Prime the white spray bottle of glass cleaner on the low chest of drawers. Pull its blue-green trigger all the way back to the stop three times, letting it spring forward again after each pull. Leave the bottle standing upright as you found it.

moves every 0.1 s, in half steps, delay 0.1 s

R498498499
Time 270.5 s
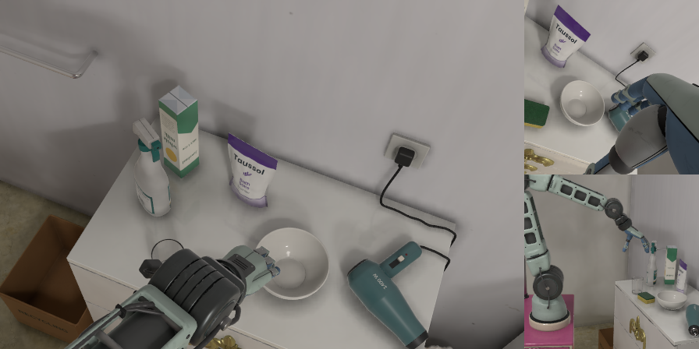C556 R505709340501600500557499582081t513490603i518589604m503590605r489590602l476588586e432634237

Rt500499500i500502500
Rt500493497i500508496m500505498r500502499
Rt499487493i500514492m500512493r500508496l500504497
Rt500483488i500519487m500517488r500515490l499510493
Rt499486489r500516489l498515486
Ri500510491m500510492r500510492l498513488
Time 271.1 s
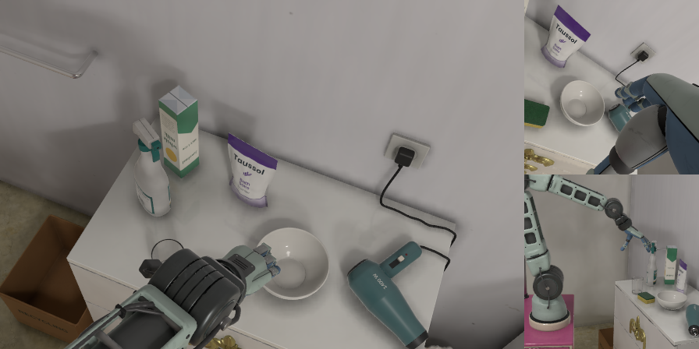C556 R505709340501600500557499582081t512475595i518604596m503603597r489601596l476593582e432634237

Rt501496496i500504496r500508494l499508492
hold
Rt501499499i500500499l499504496
hold
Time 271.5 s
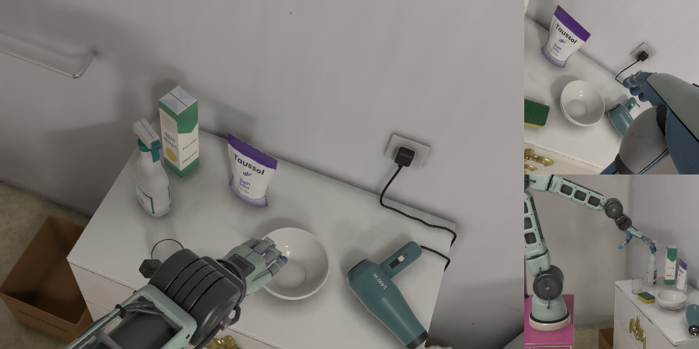C556 R505709340501600500557499582081t513469589i518610590m503610591r489611588l475603572e432634237

Re489500508
Re483500514
Rt500501501i500499501m500498501r500497502l501498502e483500514
R494498503502498496500t500508507i500490508m500490508r500489508l502491509
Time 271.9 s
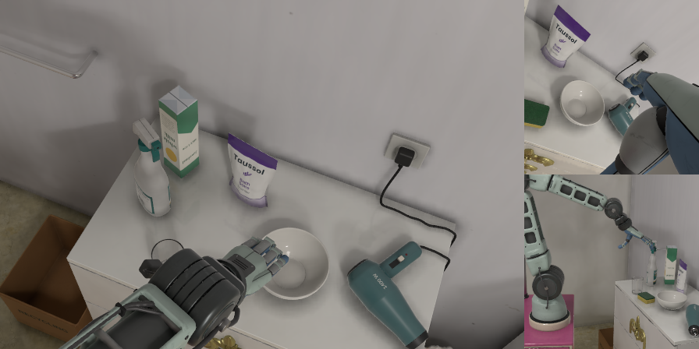C556 R505709340501600500557499582081t513469589i518610590m503610591r489611588l475603572e429634239

R485496508504494493500t500511509i500488509m500488509r500487509l502489511
R474496515504490488500t500510508i500488509m500488509r500488509l501489509
R465496522506488485500t500507504i500489507m500488507r500489507
R455494528509484480500t500504502i500494504m500495503r500495503
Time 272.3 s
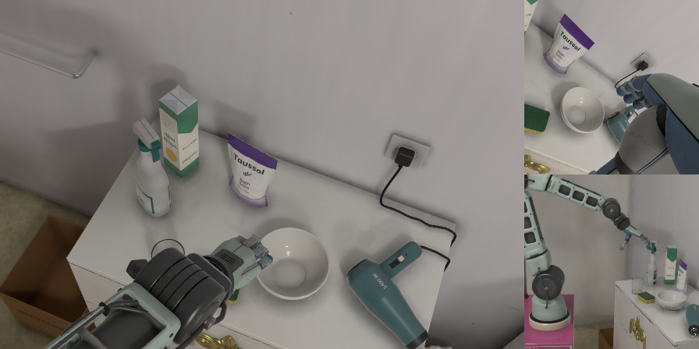C556 R500708344509600504551492586081t513480598i518596600m503596602r489596599l477590584e427635237

R448492533511482476500t500505502i500494503m500495502r500495502
R443492538512480474500t500506504i500497502
R442492539512478474500i500496502
R442494537512478474500t500495497i500499500m500501500r500501500
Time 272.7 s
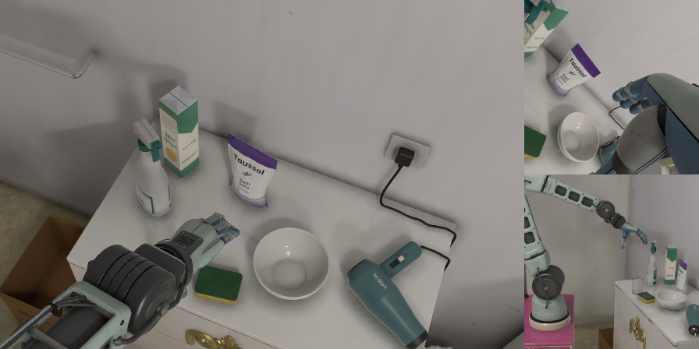C556 R489707352526596514535477591081t513486602i518591604m503591604r489591601l477589585e422637234

R443494538512480474500t500502501m500500501r500500501
R444496540510480473500i500501500
R446496541512480474500
R448498542512478474500m500499500r500499500
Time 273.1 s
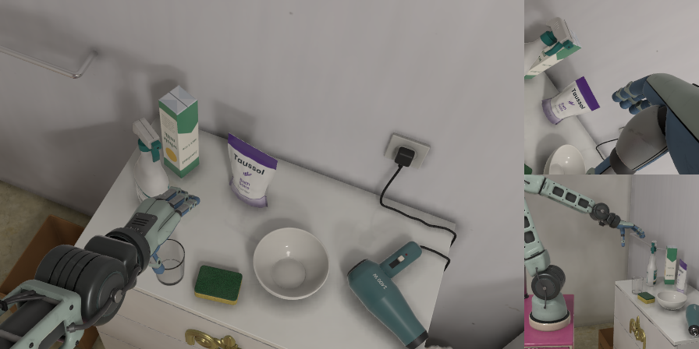C556 R477706362541587527515465592081t513487603i518591603m503591605r489592602l477589585e414638236

R449500543512478474500
R452500542511480476500
R454502543511480476500
R455506546512478474500
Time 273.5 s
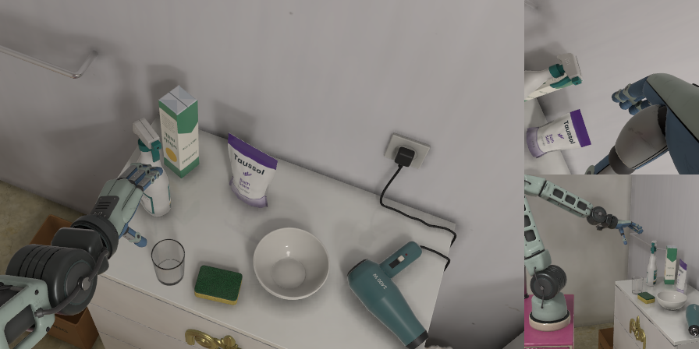C556 R467706372552575540493457590081t513488603i518590604m503591605r489591602l477589585e406640243

R458508548512478474500
R464510551512480474500
R469514554512480474500e492498561
R477518556511480476500e506494569
